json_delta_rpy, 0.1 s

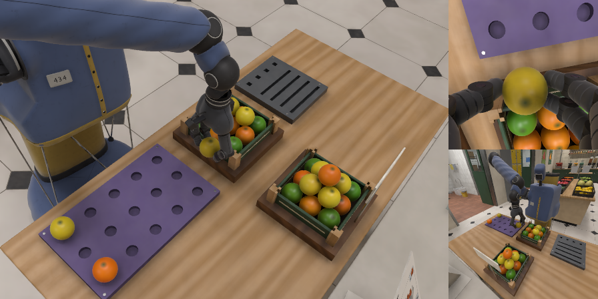R 627 124 102, -5 0 -100, -99 11 5, 45, tips 0 -34 176, 15 33 177, -15 33 178. Base. Camera 1122 -370 945, -43 47 -77, 67 74 8

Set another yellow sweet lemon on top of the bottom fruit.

{"arm": {"position": {"x": -5.6, "y": 24.6, "z": 4.7}, "rotation": {"roll": 0.2, "pitch": 0.4, "yaw": 3.3}, "grip": 0.20}}
